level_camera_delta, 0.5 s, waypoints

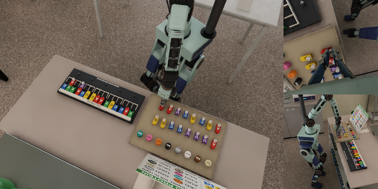R 147 1140 590, 0 100 0, 46 0 89, 14. Base. Camera 1188, 2 87 49, 100 -2 0

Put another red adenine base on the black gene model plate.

R492466502500500500494 B500500500
